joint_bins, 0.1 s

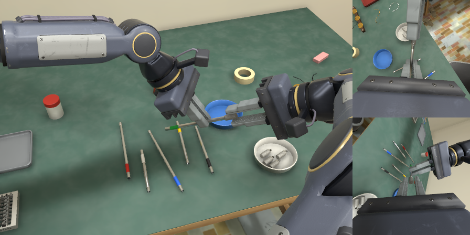R joints 11 58 0 54 38 79 -16, 630 -142 170, 0 85 -53, 12 52 84, 19. L joints 2 67 42 64 -41 49 -50, 628 -75 137, 17 -51 -84, -98 -9 -15, 7. Torso joints 522. Camera 131 -233 655, 65 29 -70, 38 -92 -2

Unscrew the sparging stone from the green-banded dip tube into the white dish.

125 128 121 128 132 129 171 43 128 128 128 128 128 128 128 0 128
